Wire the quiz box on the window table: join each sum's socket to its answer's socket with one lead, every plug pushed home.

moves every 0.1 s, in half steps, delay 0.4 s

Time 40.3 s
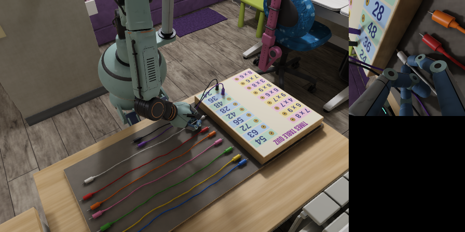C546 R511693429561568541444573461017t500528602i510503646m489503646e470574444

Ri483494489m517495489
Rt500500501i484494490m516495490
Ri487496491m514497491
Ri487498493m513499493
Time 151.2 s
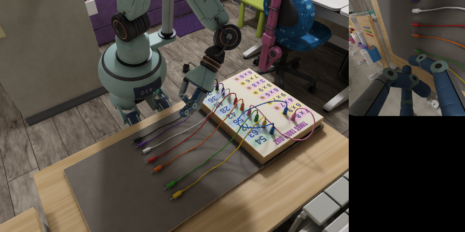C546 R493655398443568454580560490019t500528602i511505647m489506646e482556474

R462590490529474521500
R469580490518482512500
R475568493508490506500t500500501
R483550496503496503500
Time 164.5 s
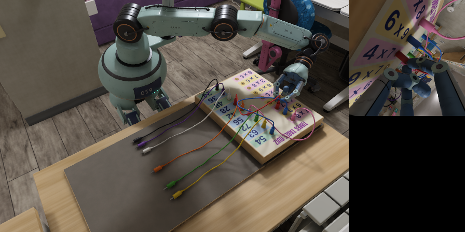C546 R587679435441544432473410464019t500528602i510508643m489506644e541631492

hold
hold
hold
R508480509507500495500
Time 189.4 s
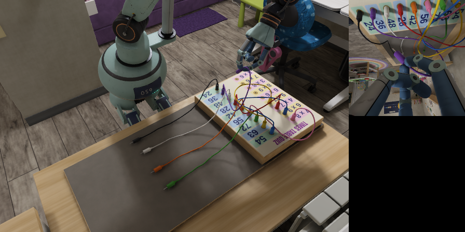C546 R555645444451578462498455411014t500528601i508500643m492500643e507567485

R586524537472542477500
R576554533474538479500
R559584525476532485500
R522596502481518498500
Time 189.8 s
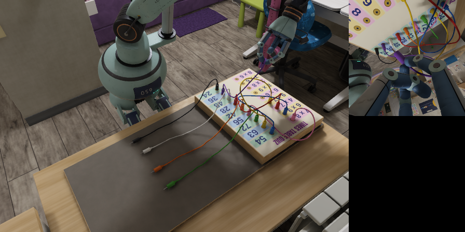C546 R575646452451578461461440430014t500528601i508500643m492500643e522581490

R484594482487506507500
R460564467488500511500
R453534462487500513500
R461514468491500511500
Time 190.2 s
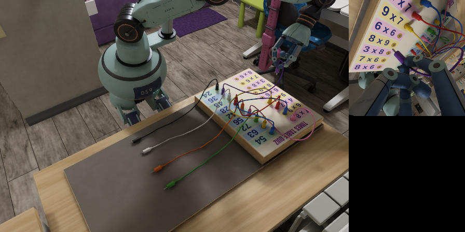C546 R588662457449576459441435453014t500528601i508500643m492500643e534601493

R475502480495498506500
R488500490497498503500
R497500497499500502500
hold
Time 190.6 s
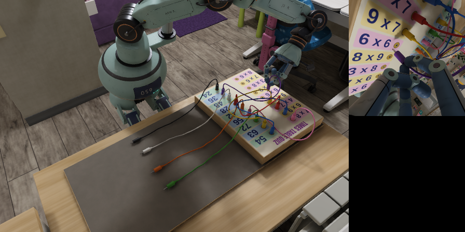C546 R579671450442567454447426459014t500528601i508500643m492500643e534601490

hold
R498510499502500501500
R498520496503500500500
R494520495
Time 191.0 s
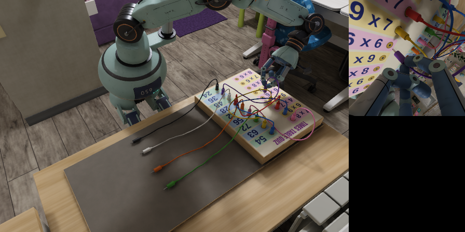C546 R577671448442566452448425460014t500528601i508500643m492500643e533600490

R490516497
R493512499
R500510500
hold
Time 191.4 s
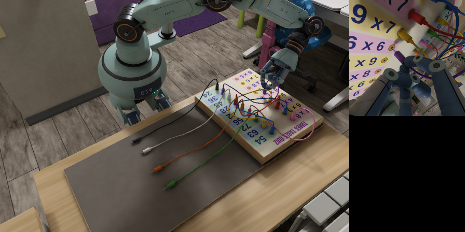C546 R576674448442566453448425459014t500528601i508500643m492500643e533601489

R500504500
hold
hold
hold
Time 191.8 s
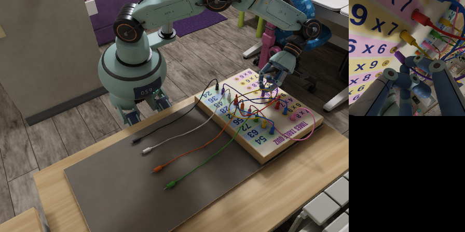C546 R576676448442566453448425459014t500528601i508501643m491501644e533601489

R500510500
R503516500
R504520501
R503520503
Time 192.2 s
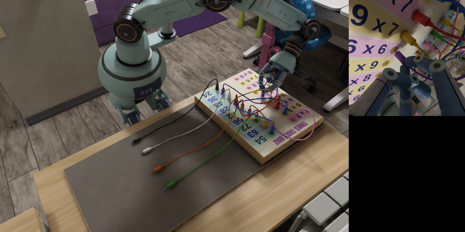C546 R576676448442566453448425459014t500528601i508501643m491501644e533601489

R503520503
R502520501i488495493m512493492
R502514501t500500501
R502512501i488493493
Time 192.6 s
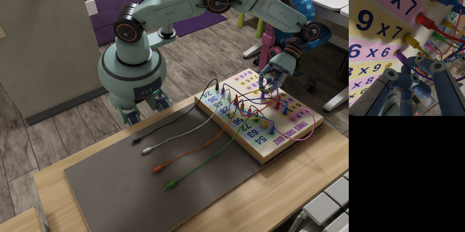C546 R576679448442566453448425459015t500528601i508504644m491504644e534603489

R498500499m512491492
R494490495
R495490496
Rt500500499
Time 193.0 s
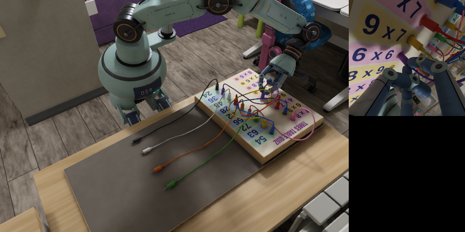C546 R577680448441566453448425459016t500528602i508506644m491506644e535604489

R500498500i488499494
Rm512496492
Ri506503502m494503502
Ri511506502m490506502
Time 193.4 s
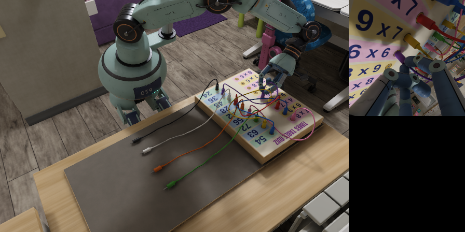C546 R576678448442566453448425459014t500528602i508500643m491500643e534602489

Rt500500501i512507502m487508502
Ri506505502m495505502
Ri497501502m504501502
Ri493500501m508500501
hold
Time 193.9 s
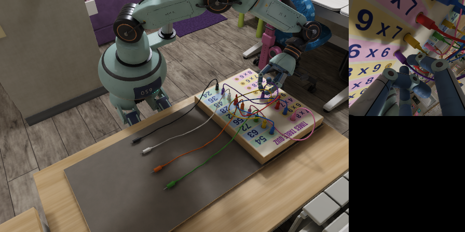C546 R576678448442566453448425459026t500528602i516504645m483504645e534602489

Rm504500500
Ri498500500
hold
Rm501500500
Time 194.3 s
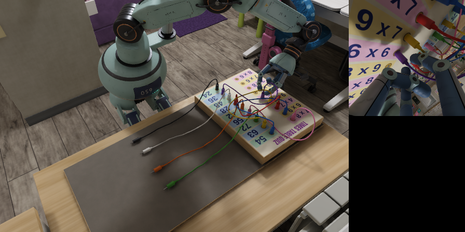C546 R576678448442566453448425459022t500528602i512506647m487506646e534602489

hold
Rt500500499
R502496501
R508478506
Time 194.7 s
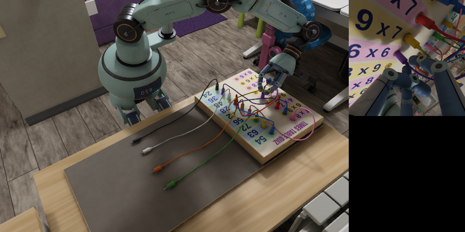C546 R576678448442566453448425459019t500528602i511506647m489506647e534602489

R514456511502498501500t500500501
R509428505505494504500
R496410492509490508500
R478410477519480515500
R462424464528470523500
R450444454533464526500t500500499
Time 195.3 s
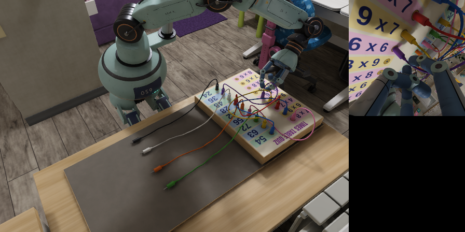C546 R578671449442566453449425457019t500528602i510506647m490506646e533599490

R445466447534464528500t500500498
R443482446534464528500t500500499
R442490445533464526500
R442494445534464525500t500500501
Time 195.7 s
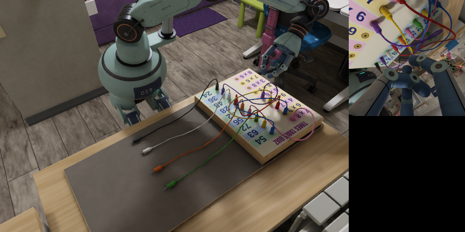C546 R572653443442567453468429438019t500528603i510506647m490506646e525586487

R440498444534464525500t500500501
R442500445534462525500
R440500444535462526500
R439498442535462526500
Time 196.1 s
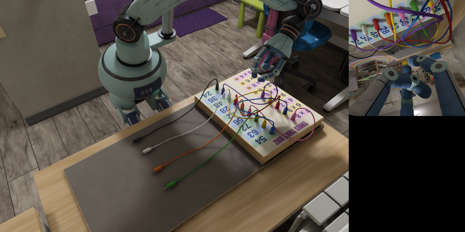C546 R559650431441567454502445417019t500528601i510506647m490506646e516578481

R442498445534464525500
R442500445534464525500t500500499
R440500444534462525500
R440500444534462525500
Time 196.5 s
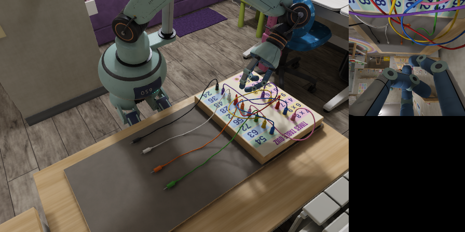C546 R545649419441567456535472411019t500528602i510506647m490506646e508572476

R440500444534462525500
R441500442534462525500t500500501
R442500445534462525500
R440504444534462525500
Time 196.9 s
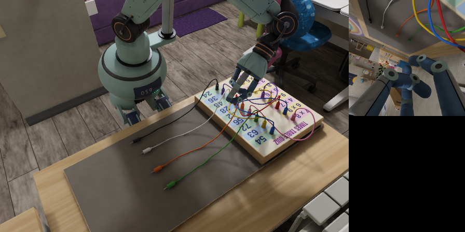C546 R532649407440567457562504421019t500528601i510506647m490506646e501569471

R442508445534462525500
R445518447535462523500
R445528450535462523500
R447540451534462525500t500500499
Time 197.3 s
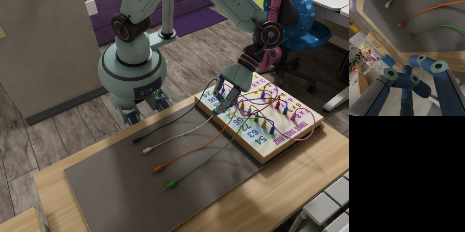C546 R519650394440568457577535447019t500528602i510506647m490506646e495567467

R453552457534462525500
R462560464534462522500
R467568471534462522500
R472578474532464521500t500500501
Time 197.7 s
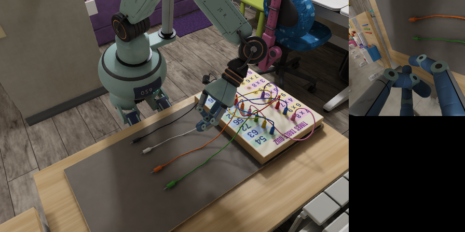C546 R506654382440568458579559483019t500528602i510506647m490506646e492569461

R475586477528470520500
R480580481518480512500
R481566485509490505500
R486548489
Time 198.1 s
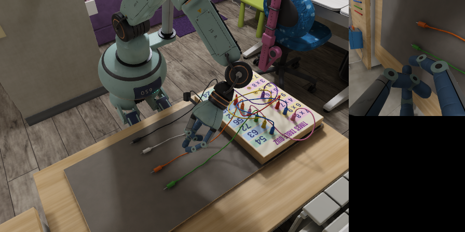C546 R498669375439568459566572521019t500528601i510506647m490506646e493576454

R491532492500498500500
R495516496t500500499
hold
hold
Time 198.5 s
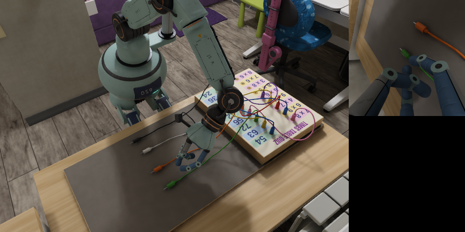C546 R493685371439568460556573538019t500528602i510506647m490506646e495584447

R491512477498496499500
R481524456498494499500
R485524467498496499500t500500501
R495516491
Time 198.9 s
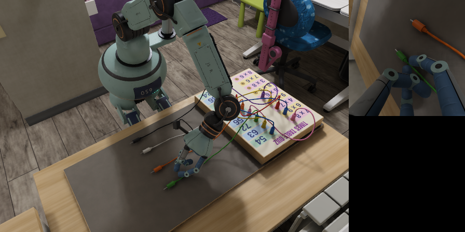C546 R493688370439568459556573539019t500528601i510506647m490506646e495586446

R500514500
R502514501
R500512500
Rt500500499i499504501m500503501
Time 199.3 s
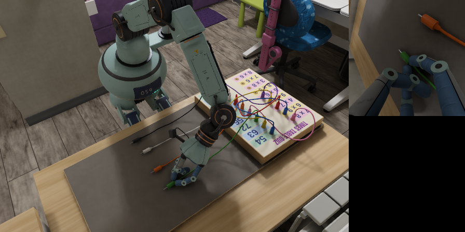C546 R490692364441568457556573539019t500528602i510506647m490506646e494589443

Ri499508503m500507503
Ri499512503m500510503
Ri488502496m511501496
Ri483496489m517495489
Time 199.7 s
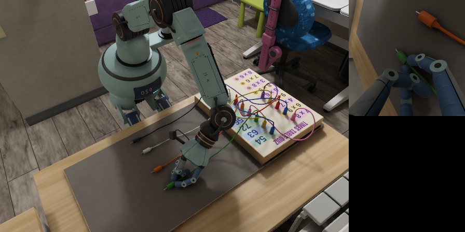C546 R490694364441568457556573539017t500528602i511502646m490503646e494590443

Rt500500501
Ri487498492m513498492
Ri487501494m513500494
Rm512501494
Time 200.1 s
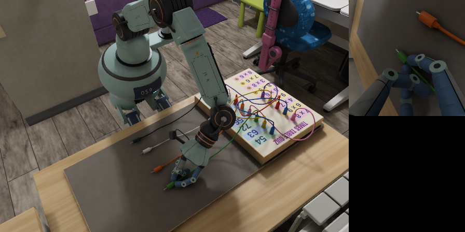C546 R490693364441568457556573539015t500528601i509503646m491503646e494590443

Ri488501495
hold
hold
hold
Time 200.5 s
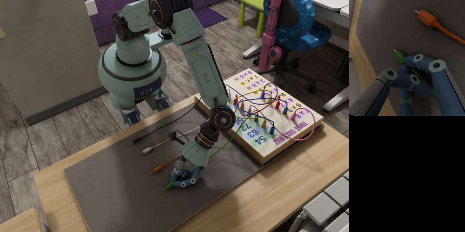C546 R490694364441568457556573539014t500528602i508500644m492500644e494591443

R503478503504500495500
R506452508509500489500
R511422514507504482500
R515408517502512478500
R517396517495526475500
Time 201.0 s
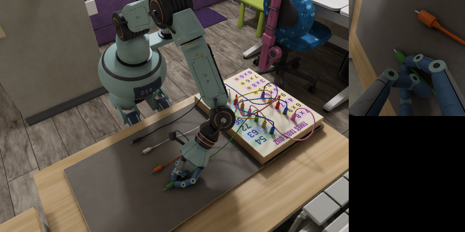C546 R490693364442569458556572540014t500528602i508501644m492501644e493589443

R519394518485538475500
R521402522476542478500
R526412529475544480500
R537422537474546481500
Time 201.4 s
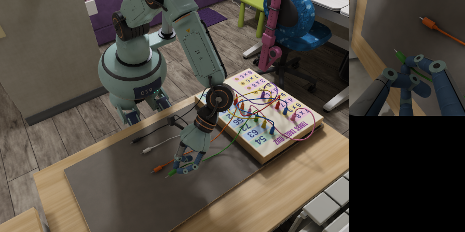C546 R494674368450578463571562534014t500528602i508502644m492502644e488575451

R543434545474546481500
R553450556472546480500
R558466562474544481500
R561482565474544481500
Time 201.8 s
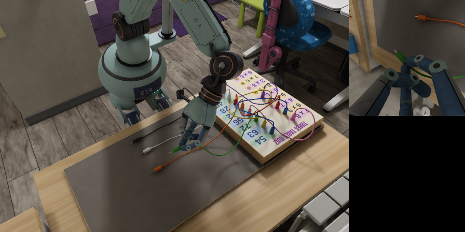C546 R499654374451579464585552498014t500528602i508502644m492502644e485566460

R564492567474546481500
R564498567474546481500
R564500567474544481500
R564500567474544481500
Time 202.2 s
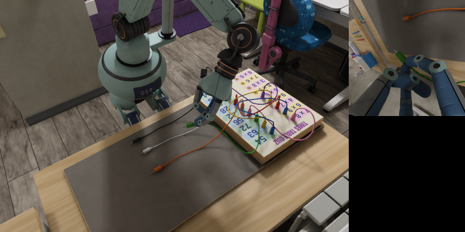C546 R512646387451579464585534459014t500528602i508502644m492502644e487563467

R565500569472546480500
R564502567472544480500
R564502567472544480500
R562500566474544481500
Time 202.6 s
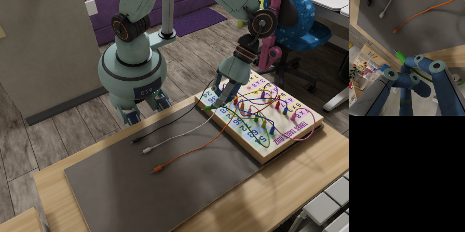C546 R526646402450579464568511428014t500528602i508502644m492502644e493563472

R564500567472546480500
R564502567472544480500
R564500567474544481500
R563500569472544480500
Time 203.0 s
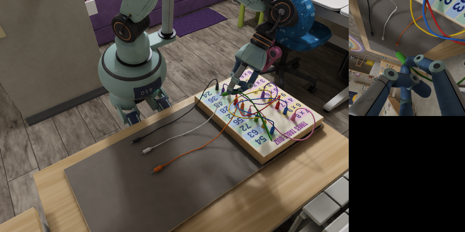C546 R540645417449578464541485410014t500528602i508502644m492502644e500565476

R563502569472544480500
R565500569472544480500
R565502569472544480500
R564502567472544480500
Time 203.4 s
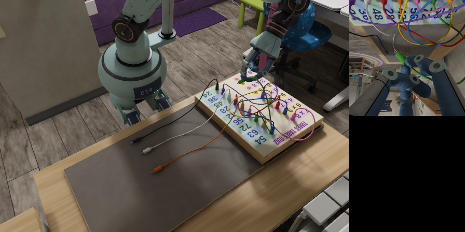C546 R554646432449578465506462408014t500528602i508502644m492502644e508570480

R564504567471546482500
R562514566473544483500
R561528565473542483500
R551558557474538484500
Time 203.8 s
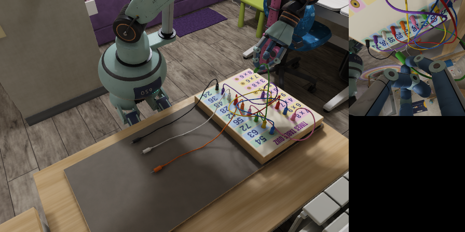C546 R569646447449578465470445422014t500528602i508502644m492502644e518577486

R537588543479530488500
R506598512483516499500
R474586484487506510500
R457558470490502512500
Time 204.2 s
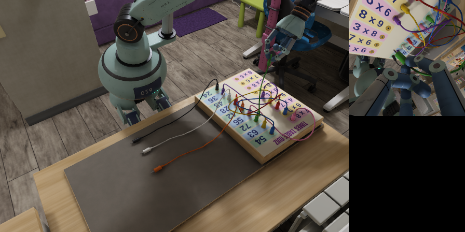C546 R582652461448578465441437449014t500528602i508502644m492502644e529590493

R454528468491500514500
R462510474494498511500
R474504484497498507500
R486500491497500503500
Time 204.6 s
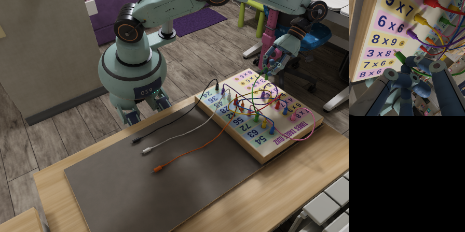C546 R578670460441571461441430461014t500528602i508502644m492502644e533598493

hold
hold
hold
hold
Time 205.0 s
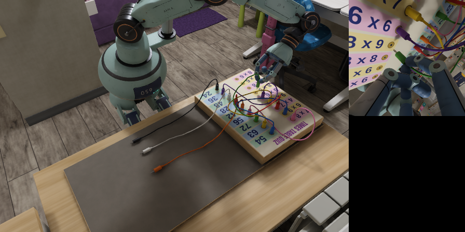C546 R572671455438566458445425463014t500528602i508502644m492502644e532596491

hold
R500510500500504497500
R500520500497506495500
R496522499498504496500
R490518500
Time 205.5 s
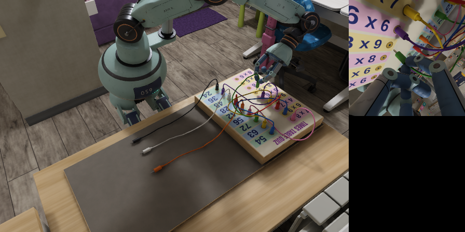C546 R572671455438566458445425463014t500528602i508502644m492502644e532596491

R493514499
R500510500
hold
R500504500
